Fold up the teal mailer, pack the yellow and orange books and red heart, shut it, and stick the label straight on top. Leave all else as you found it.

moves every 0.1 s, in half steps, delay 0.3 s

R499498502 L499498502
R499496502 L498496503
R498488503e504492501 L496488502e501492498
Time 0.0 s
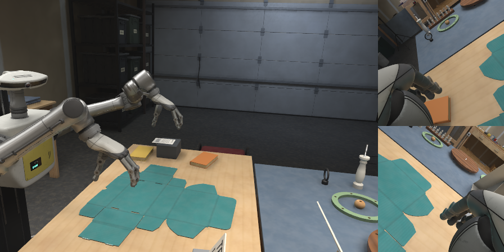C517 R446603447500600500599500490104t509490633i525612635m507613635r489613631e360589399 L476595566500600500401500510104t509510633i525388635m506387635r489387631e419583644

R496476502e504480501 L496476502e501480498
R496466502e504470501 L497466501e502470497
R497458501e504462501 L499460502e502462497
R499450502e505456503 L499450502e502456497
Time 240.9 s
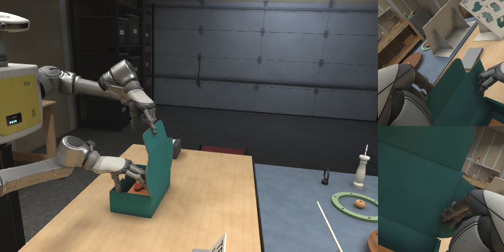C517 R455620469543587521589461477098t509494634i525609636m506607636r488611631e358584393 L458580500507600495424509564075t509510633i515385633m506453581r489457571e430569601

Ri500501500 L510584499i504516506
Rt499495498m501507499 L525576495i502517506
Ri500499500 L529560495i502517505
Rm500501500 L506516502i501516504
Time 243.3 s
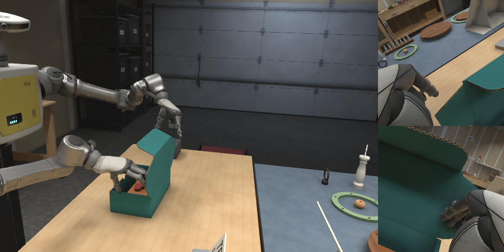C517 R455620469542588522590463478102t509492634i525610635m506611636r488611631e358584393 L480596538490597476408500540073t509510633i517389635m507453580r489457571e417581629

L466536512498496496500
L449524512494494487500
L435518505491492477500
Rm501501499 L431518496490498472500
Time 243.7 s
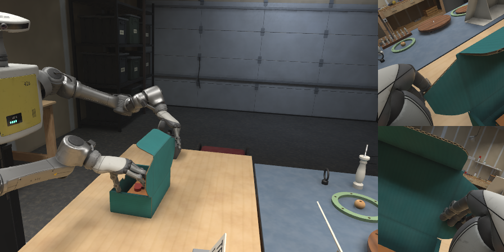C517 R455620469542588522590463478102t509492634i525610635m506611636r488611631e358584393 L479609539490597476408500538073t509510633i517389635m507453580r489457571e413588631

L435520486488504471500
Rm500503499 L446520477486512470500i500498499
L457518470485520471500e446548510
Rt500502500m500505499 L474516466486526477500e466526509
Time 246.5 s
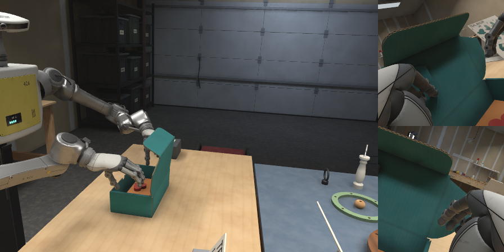C517 R452615465543588521589461478076t511505634i525597635m506599635r488600631e354580389 L468619518513586451435545562072t509509633i516389634m507453580r489457571e402602634

R519446481496462507500t501519498i499489499m500494499 Li500493497
R524448482497462508500t500501500i500499500m500498500 Lt500503498
R528452482497462508500r500499500 Li500492496
R531456485497462508500
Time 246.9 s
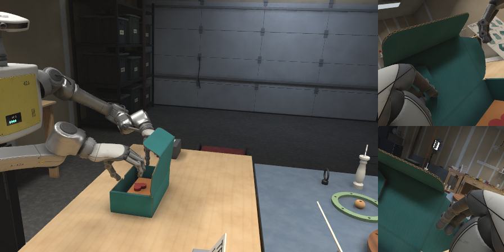C517 R454604462534590528593464501062t512512634i525589635m506591635r488591631e352562383 L468619518513586451435545562072t509510633i516389635m507453580r489457571e402602634

R529466488497470505500 Lt500499500i500492496
R524476496498478503500 Lt500498501
R522484495498484503500e533410541 Lt500496502i500492496
R525484487496488502500e529456528 L503520499t500496502
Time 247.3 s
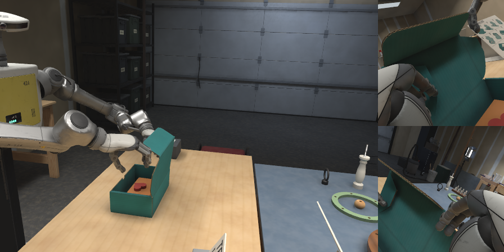C517 R458595458520592533591470529058t513514634i525588635m506589635r488589631e355539385 L468619518513586451435545562074t509510632i516387634m507453580r489457571e402602634

R529486492495482504500e525520509
R534488498496470507500 Lt500498500
R541490503496462507500
R544494505496462507500 Li500494497
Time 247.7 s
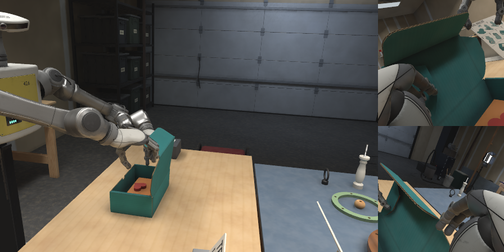C517 R463591456515593534587471541059t513513634i525588635m506589635r488589631e360522391 L468619519513586451435545562073t509508633i516385633m507453580r489457571e402602634

R546498506496462507500
R547504509496462507500 Li500495497
R541514510496462507500
R535522513496462507500
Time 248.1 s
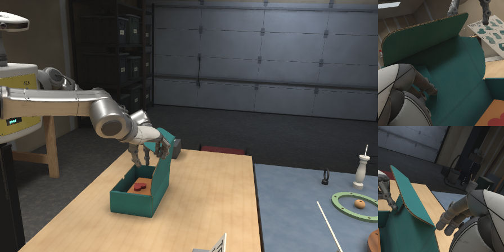C517 R471589456502594534575476562059t512513634i525588635m506589635r488589631e371536395 L468619519513586451435545562073t509508633i516385633m507453580r489457571e402602634

R526532519495462508500
R515540524493462507500
R505546522494472506500 Li499496498
R500548512496486502500
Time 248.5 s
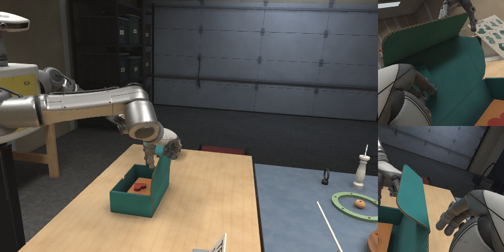C517 R479591458489595530556481581059t512513634i525588635m506589635r488589631e388545410 L468619519513586451435544562073t509508633i517385633m507453580r489457571e402602634

R500548500
R499546497e510516518
R496536495497510501500e487512480 Li500496498
R484516495497524501500e457500427
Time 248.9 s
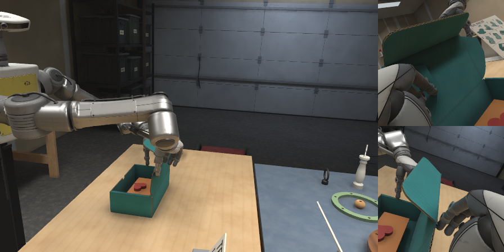C517 R481600462479595525539485591059t512513634i525588635m506589635r488589631e398550427 L468619519513586451435545562072t509508633i516385633m507453580r489457571e402602634

R478502490497536501500
R477498492497540501500
R481498497497540501500
R484498499497540501500
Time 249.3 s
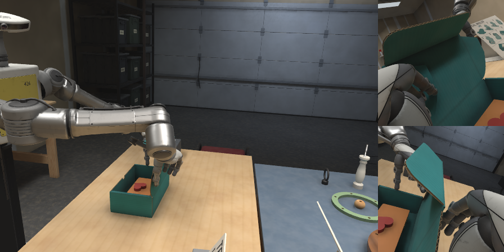C517 R480607462481595524545486588059t512513634i525588635m506589635r488589631e395552421 L468619519513586451435545561072t509508633i516386633m507453580r489457571e402602635

R486498500499540502500 Li499494497
R484496502499540502500e469450470
R485496505499540502500t500498500e478436483
R486496507498540503500e482426495 Li498493496
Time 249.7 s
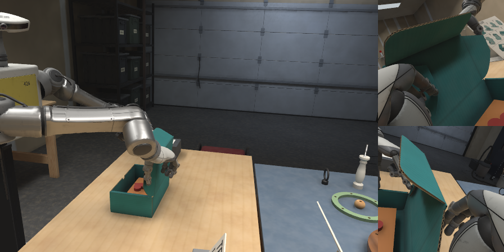C517 R476607461487596526569489572059t513514634i525588635m506589635r488589631e384547406 L467619519513586451435545562071t509507633i517387634m507453580r489457571e402602635

R486496510498540503500e492422509
R489494514498540503500e497414522
R489492521498536503500e500440519 Li498492496
R489490531498530503500t500499501e502480508
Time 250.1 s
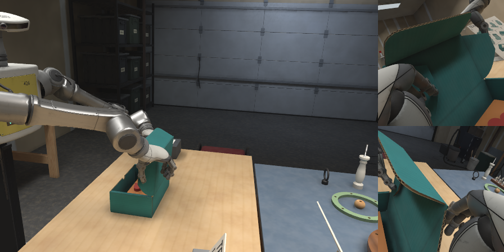C517 R473607462493596528587492550059t513514634i525588635m506589635r488589631e379534402 L468619519513586451436545562071t509507633i517387634m507453580r489457571e402602635

R494490539499520504500e507500507
R503488540499502504500e522484529
R506490535499490504500e524472537 L503518499490496493500
R505494522499492502500 L501516506482486488500i499493496
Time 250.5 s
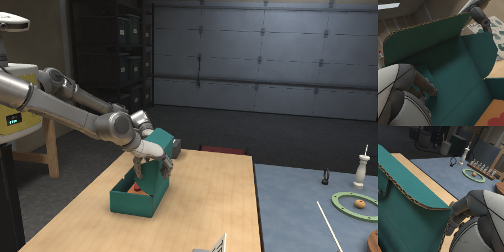C517 R472605465498596527597495526060t512512634i525588635m506589635r488589631e378522405 L468619519513586451436545562071t509507633i516386634m507453580r489457571e402602635

Rt500502499 L501514510477478485500
Rt500506499i500495500m500498500r500498500 L500514512478474483500i500494497
R498498499t501520497i499488499m500494499r500494500 L502514511478472483500i500495497
Rt502530495i499482498m500491499 L502514511475468486500
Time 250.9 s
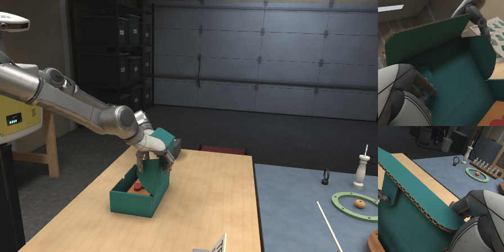C517 R472604472495596526596498527062t512511635i525588635m506589635r488589631e382519410 L468619519517584449434548558072t509507633i515385633m507453580r489457571e399606634

Rt500520497i499488498m500495499 L504516512477468488500
Rt499509499i500488499m500492500r500496500 L504516512479468491500i500495497
Rt497499500i500491499r500494500 L505518510482466495500i500495498
Rt497496501i501494500r500491500 L504516512483466501500i500496498
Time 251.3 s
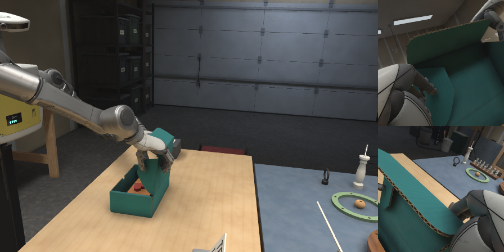C517 R472604472495596526596498527044t514523633i524583635m506584634r488585632e381519410 L468617523534575444430560538070t510505633i516385633m507453580r489457571e384625627

Rt497498501i500495500m500497501r500490500 L505518510483466504500
Rt497499500i500497500m500499500 L507518512486466507500i500503501e445538412
Rt498501500r500496500 L506520509488472507500i501503501e463524436
Rt498501500i500499500 L507516504492482502500i501502501e476514460
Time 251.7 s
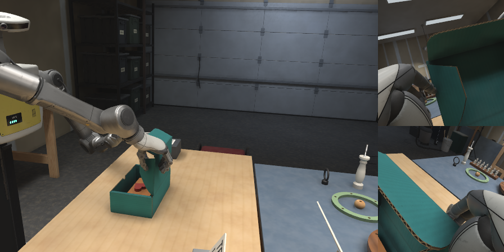C517 R472604472495596526596498527034t515525633i525576635m506576634r488578632e381519410 L469617526547569445424564515066t510500634i516382632m507453580r489457571e369638612

Rt499501500m500501501 L504516501496492499500e484510477
Rt499501500
Rt499501500
Rt499501500
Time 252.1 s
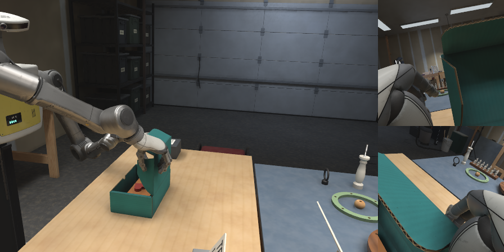C517 R472604472495596526596498527037t514522634i525575635m506575634r489571632e381519410 L470618528552568449420560497062t510499634i516390635m507453580r489457571e364643601

Rt499501500
hold
hold
hold
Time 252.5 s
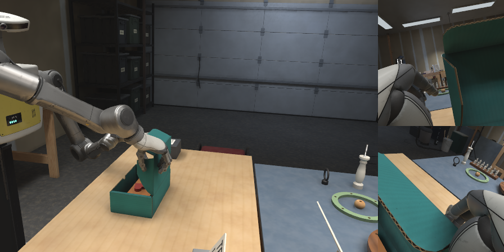C517 R472604472495596526596498527038t514521634i525575635m506576636r489571632e381519410 L470618528552568449419559496062t511499634i517388634m507453580r489457571e364643600

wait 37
R483506504504488493500
R467512507509478487500
R460516507510478485500
R459518509509482487500
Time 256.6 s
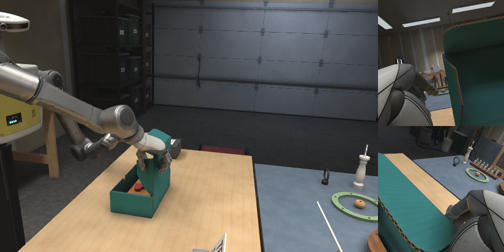C517 R472604472495596526596497528039t514520634i525574635m506576636r489571632e381519410 L470618528552568448419559496062t511499634i517388634m507453580r489457571e364643600

R457522511507490490500i500499500
R460528510506498494500
R461532508505504496500
R464534508506508494500
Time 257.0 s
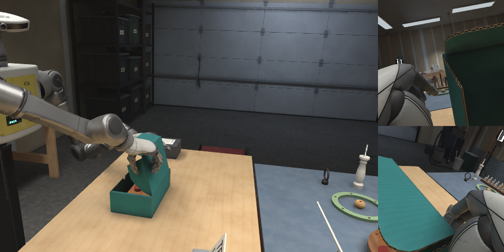C517 R464606473501595531590485541040t513519634i525576635m506576636r489571632e376525402 L470618528552568449419559496062t511499634i517388634m507453580r489457571e364643601

R466536504507512490500
R471538500508512488500
R481526500507508493500
hold
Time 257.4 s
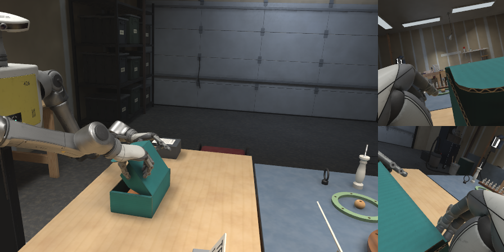C517 R457612475507594534591480537041t513519634i525577636m506576636r489571632e368542393 L470618528552568449419559496062t511499634i517388634m507453580r489457571e364643601

hold
hold
hold
hold
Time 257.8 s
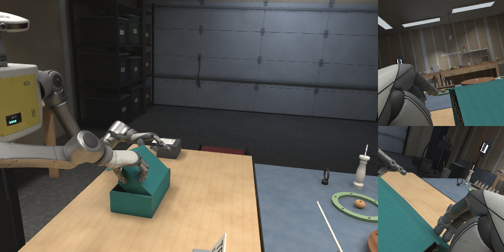C517 R454615474514592537591474532041t513520634i525578636m506576636r489571632e362557388 L470618528552568449419559496062t511499634i517388634m507453580r489457571e364643601

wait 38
L502496516t499505501i499501500
L500478536t501497500i500504501
L499464549t502492500i500507501
L494458549501500498500t501493499i500509501
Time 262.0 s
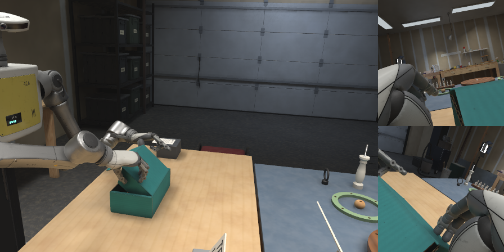C517 R454615474513592537591474532041t513520634i525578636m506576636r489571632e362557388 L470618528552568449419559496062t511498634i517388634m507453580r489457571e364643600

L486458525506502509500t501496499i500510500
R496502502 L478462497512502522500i499510500
L474464481516502530500t501496500i500510500
L474466478519504529500i500505500
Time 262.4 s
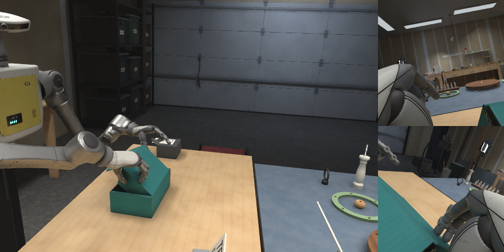C517 R454616474513592537591474532041t513520634i525577636m506576636r489571632e362557388 L470611537552568449419559497053t511494634i516397636m507453580r489457571e365641608

L474468478519504529500t500499500i500501500e588454486
L475470476518504531500t501488500i501510500m500500499r500500498
L477472473518506531500t500501500i500501500m499500500r501500500
L480476468518506531500t500495500i500506500r500500499
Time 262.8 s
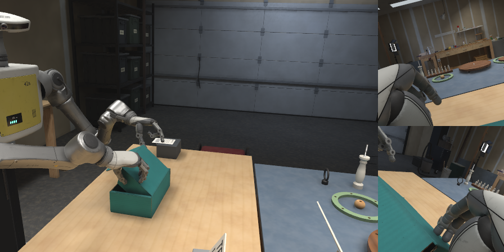C517 R454616474513592537591474532041t513520634i525577636m506576636r489571632e362557388 L464605534536583457409542504045t512491634i516407636m507453580r489456571e380635608

L483482463519504529500t499505500i499496500m500500501r500500501
L487486458519504529500i500497500
L489490455518504531500
L489494450518504531500e554446447
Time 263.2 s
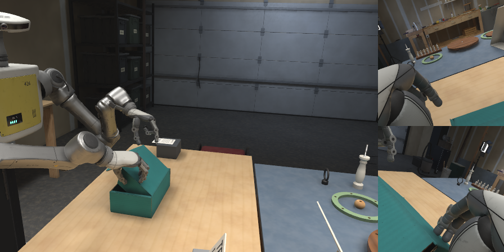C517 R454616474513592537591474532041t513520634i525577636m506576636r489571632e362557388 L459600528516593467403520511039t512487634i516412636m506453580r489456571e396625601

L490496449518506528500e556434465
L492498450518504528500e563420488
L495500456514504526500e557422497
L497500467511502519500e542436498
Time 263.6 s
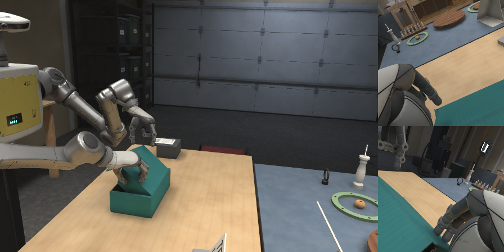C517 R454616474513592537591474532041t513520634i525577636m506576636r489571632e362557388 L456599518494598480401497515043t512490634i516408636m507453580r489456571e408615588

L499510483503502507500e523460515
R498498499 L501520496499500494500e510480535
R503486488 L503528502497500491500e503490543
R506472473 L505528503495500490500e502490542
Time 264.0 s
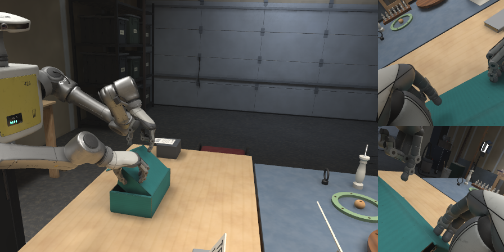C517 R454616474513592537591474532041t513520634i525577636m506576636r489571632e362557388 L454600509477597491404479516043t512490634i516408636m507453580r489456571e419600586

R508464465 L503530502496500488500e501490539
R506460461t499493500i500512500m500512500r500518500 L502530501496500488500e496502528
R493452452t500500499i500505500m500504500r500510500 L502530501496500488500e490514520
R477446444t500498500i500506500m500505500r500510499 L502530501496500488500t501498500
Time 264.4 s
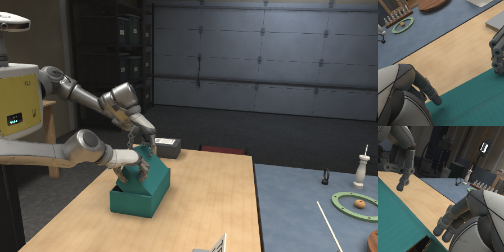C517 R455612470513592537591474532038t514521634i525575636m506576636r489571632e361553387 L456606509484598490402486516044t512491634i516408636m507453580r489456571e421596594

R479462463t500497500i500504500m500504500r500505499 L499518502497500491500t501496500
Rt499494500i500507500m500507500r500507500 L499508502499500494500
R501500503 Lt501495500
Lt501495500
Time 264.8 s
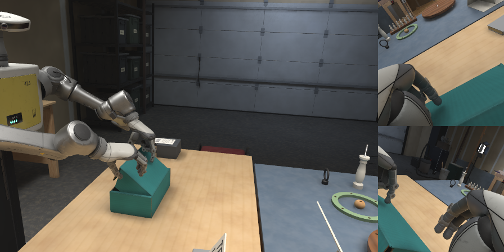C517 R453602459514592537591474532047t513519634i525582636m506582636r488583631e355540385 L456612508492599488402494516047t511493634i516408636m507453580r489456571e420597598

Lt501494500
hold
L498498503500500500500t501493500
R499498502 L499498502
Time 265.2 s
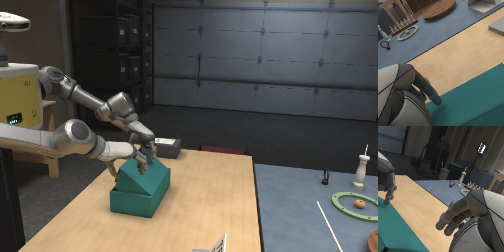C517 R453602459513592537591474532059t513514634i525589636m506589636r488589631e354537384 L457612508493599488401495516046t512492634i516408636m507453580r489456571e419598599

Lt501494500
hold
Lt501494500
R498500503
R499502504 L501500503498500499500
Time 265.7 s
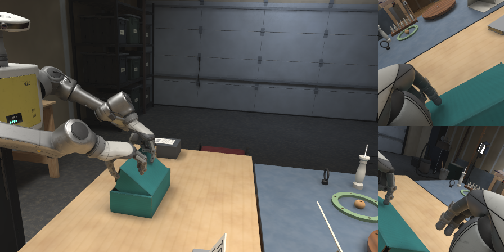C517 R453602459513592537591474532059t513513634i525589636m506589636r488589631e354537384 L456612508493599488402495517044t512490634i516408636m507453580r489456571e419598599

R495496497 L499504504498500496500
R484472473 L497516505496500488500
R476456456 L492526505496500481500
R482466469 L487530506495500475500i500501500
L484530506495500475500
